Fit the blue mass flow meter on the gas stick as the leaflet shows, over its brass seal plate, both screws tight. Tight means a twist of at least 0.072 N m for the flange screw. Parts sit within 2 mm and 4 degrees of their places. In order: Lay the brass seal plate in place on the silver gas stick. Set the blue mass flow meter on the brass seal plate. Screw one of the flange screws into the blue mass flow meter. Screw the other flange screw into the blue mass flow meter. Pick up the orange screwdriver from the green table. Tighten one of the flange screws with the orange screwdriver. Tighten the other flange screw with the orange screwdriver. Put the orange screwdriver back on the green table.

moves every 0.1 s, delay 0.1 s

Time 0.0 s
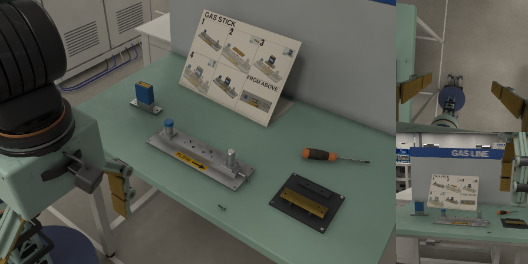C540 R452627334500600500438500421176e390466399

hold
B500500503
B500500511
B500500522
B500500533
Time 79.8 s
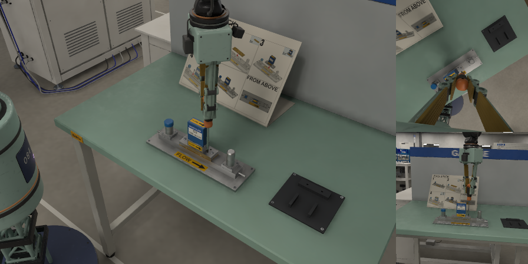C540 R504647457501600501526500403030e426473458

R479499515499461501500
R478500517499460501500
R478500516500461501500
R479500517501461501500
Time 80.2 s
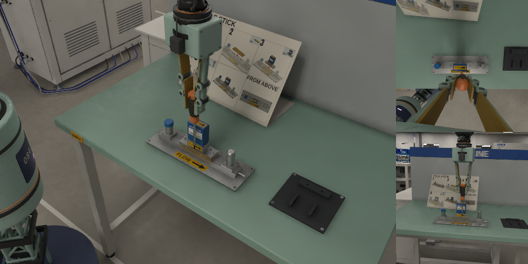C540 R493646463501600499580499441030e419468462

R482500517501461501500
R487501518501461501500
R495504519500463501500
R503504519500467501500
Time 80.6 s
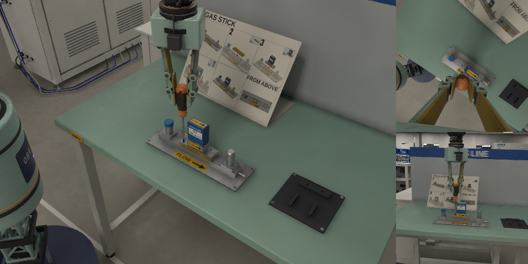C540 R487647471501600500600499496030e417467466

R506504515501477501500
R504502509501486500500
R502501504501493499500
R501500502501497499500
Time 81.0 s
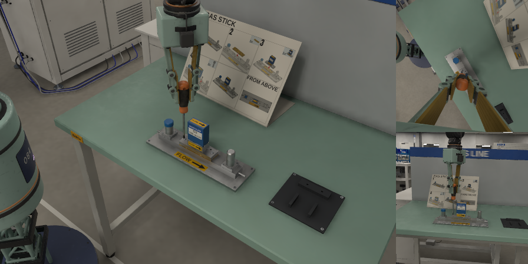C540 R488648476500600500596500528030e419469468

hold
hold
hold
R500501500500502500500
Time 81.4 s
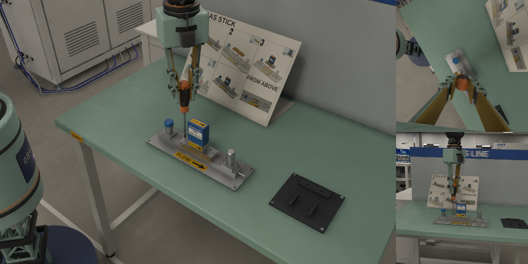C540 R489648477500600500596500529030e419469468

R500503500500504500500
R500504500500508500500
R500504500500513500500
R500504500500521500500
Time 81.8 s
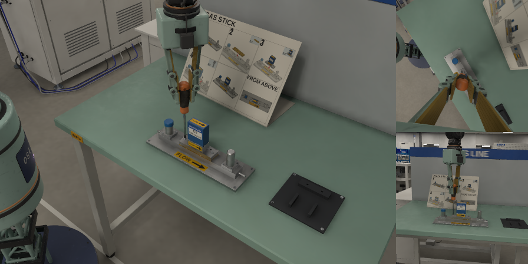C540 R489649477500600500597500522030e420469468

R500504500500529500500
R500505500500535500500
R500505500500539500500
R500505500500540500500
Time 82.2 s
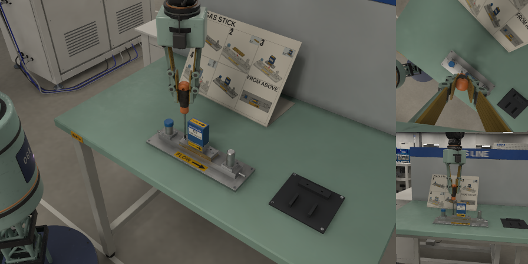C540 R489649477500600500598500482030e420469468

R500504500500540500500
R499504500500540500500
R499504500500540500500
R500504500501541500500
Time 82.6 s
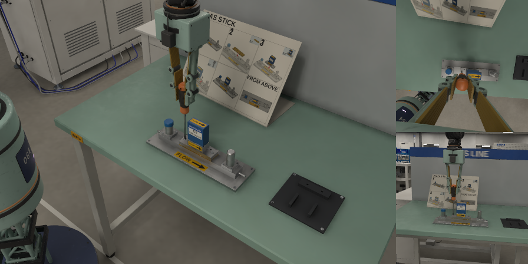C540 R489649477500600500570500429030e420469468

R500504499501541500500
R500503500501540500500
R499503500500539500500
R499503501500530500500
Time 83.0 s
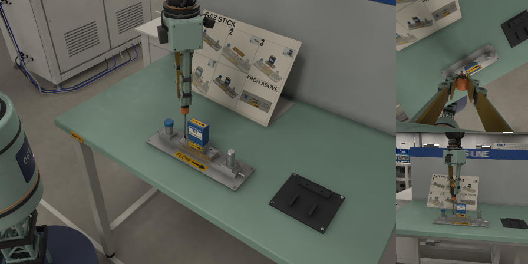C540 R489649476500600500517500401030e420469468

R500503500500520500500
R500500500500498500500
R500500500500492500500
hold
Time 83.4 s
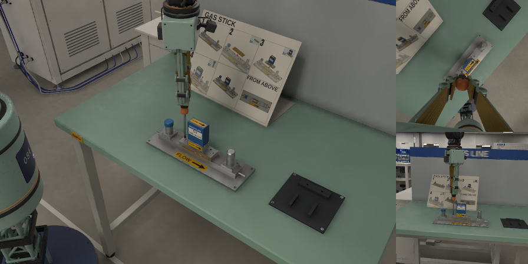C540 R489649477500600500496500400030e420469468

hold
hold
R500496499
R500491500
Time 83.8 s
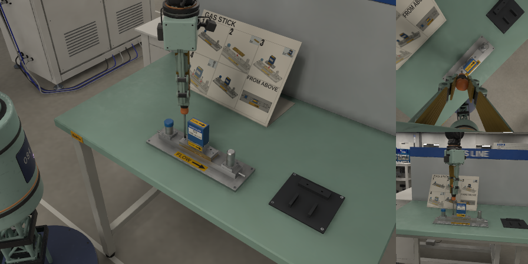C540 R488649477500600500495500400030e420469468

R500484500
R500478500
R501466500
R503454500
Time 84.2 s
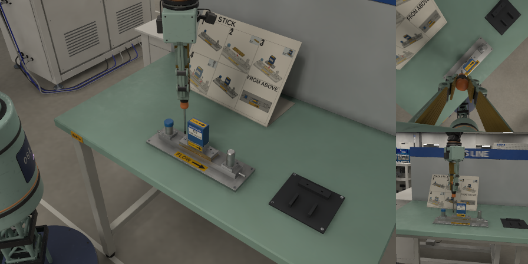C540 R488643476501600499495499400030e415466468

R512450499500500500500
R526456497500501499500
R544471496500501498500
R559486495500501496500
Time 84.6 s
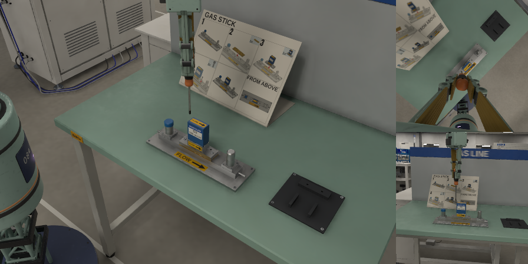C540 R496621476503600500495500400030e405462466

R567497494499501494500
R568500493499501493500
R568501493499501492500
R568501493500502491500
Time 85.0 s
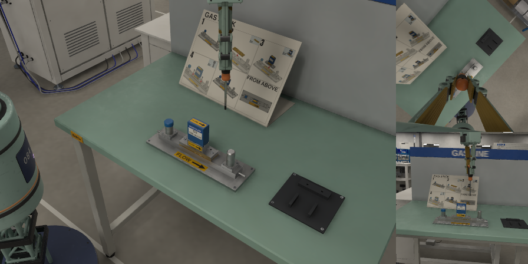C540 R520619473506600499493500400030e418468466

R567501494500502491500
R567501493499501491500
R568501493499501491500
R568501493499501491500
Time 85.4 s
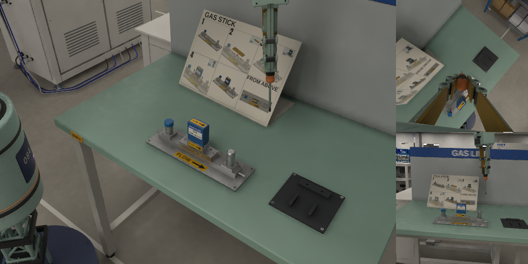C540 R549619470513599498491500400030e434478465

R568501493499501491500
R568502494499501491500
R568501494500502491500
R568502493500502491500
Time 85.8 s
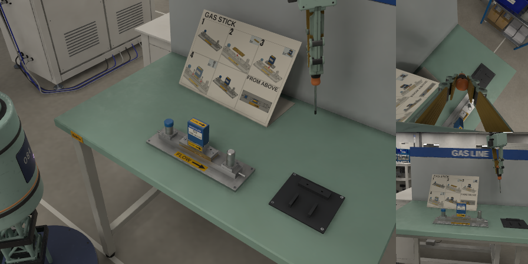C540 R581619467521598497489499401030e455495464

R567507493499501491500
R563516494499501491500
R548534495499501490500
R531552496499501490500
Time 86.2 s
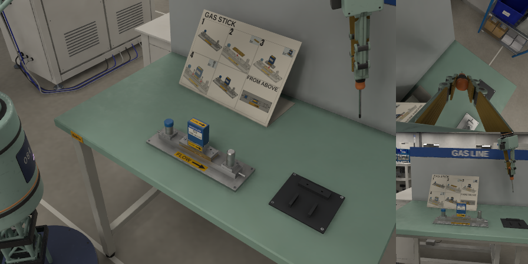C540 R605621465527596496487500401030e468510464

R515564498499501490500
R505565499499501491500
R499560500499501493500
R498551500499501495500
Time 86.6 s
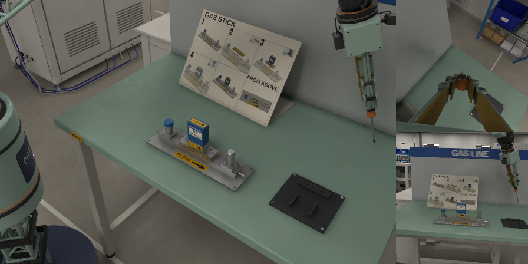C540 R614646463538592494485500401030e475519464

R499537500
R499524500
R497516500
R495512501501500502500
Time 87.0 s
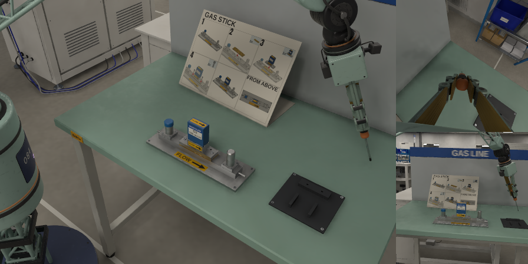C540 R614663463542591493484500401030e478524465

R489510502501500504500
R484514502501500507500
R481518503501500510500
R478522503502500512500
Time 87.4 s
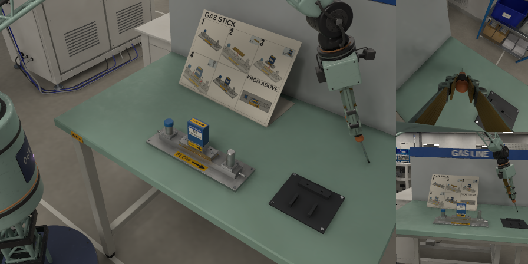C540 R608668464538592494484500401031e479525465

R478526503502500513500
R478528503502500513500
R480530503502500513500
R483531503502500512500
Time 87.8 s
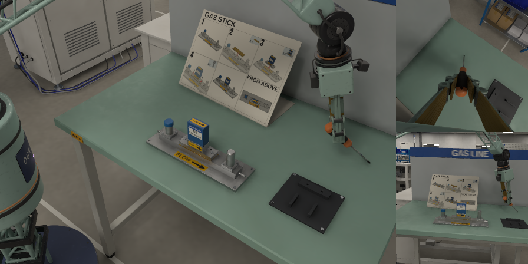C540 R599678466522597496484500401031e482531465

R486530502502500511500
R490530501502500511500
R492527501502500510500
R495523501501500508500
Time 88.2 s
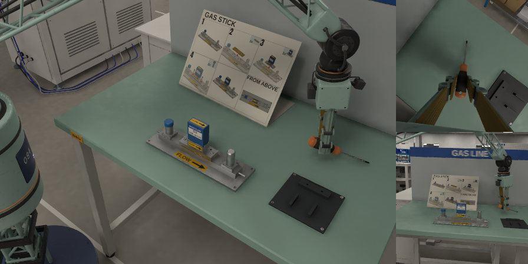C540 R594690467508600499484500401031e489543464

R497517500501500506500
R498512500501500504500
R499507499
hold
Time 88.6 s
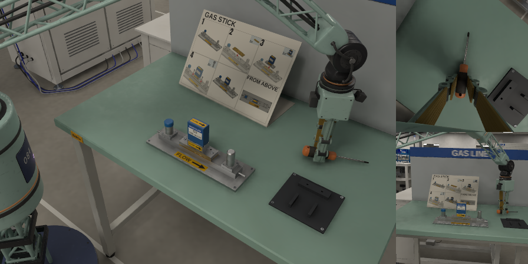C540 R592696467501600500484500401031e491549464

hold
hold
R500501500500500502528
hold
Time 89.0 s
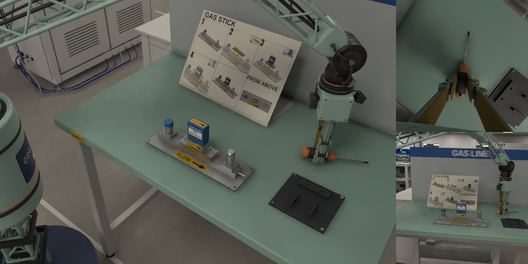C540 R592696467501600500484500401030e491549464

hold
hold
hold
hold
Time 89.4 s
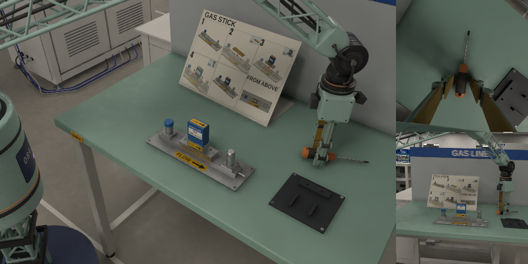C540 R592697467500600500484500401059e492550464

R500496500
R500488500
R500479500
R500473500
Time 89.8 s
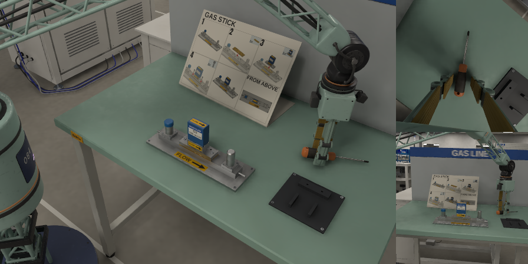C540 R592695467500600500484500401059e491549464

R500466500
R500458500
R500455500
R500458500
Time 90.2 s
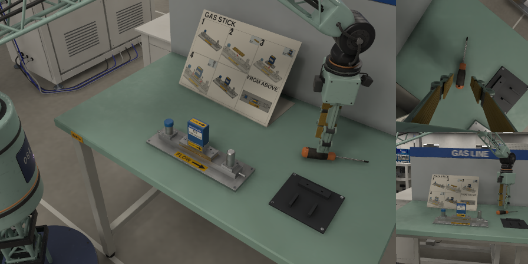C540 R592680467501600500484500401059e487541463

R500468500
R500478500
R500489500
R500496500
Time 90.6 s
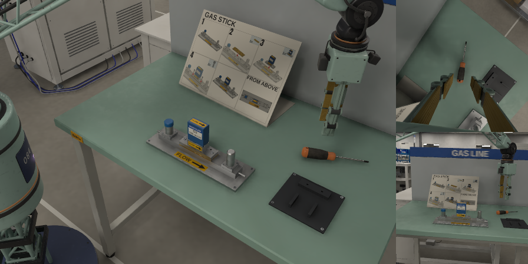C540 R592665467500600500484500401059e484533463

hold
hold
hold
hold
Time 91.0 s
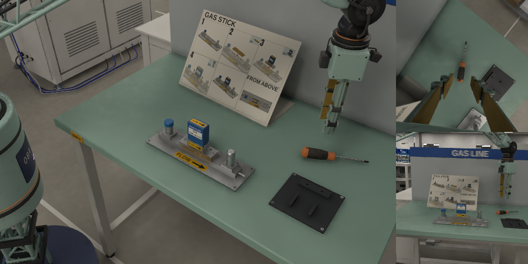C540 R592664467500600500484500401059e484534463

hold
hold
hold
hold
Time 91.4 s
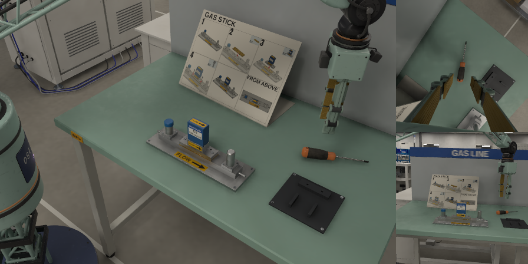C540 R592664467500600500484500401059e484534463

hold
hold
hold
hold
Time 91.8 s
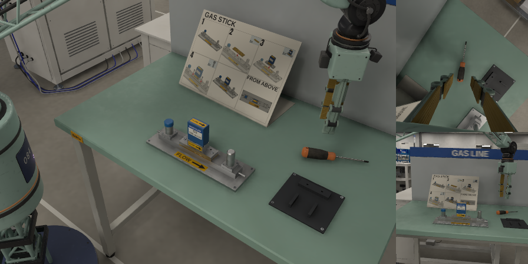C540 R592664467500600500484500401059e484534463

done
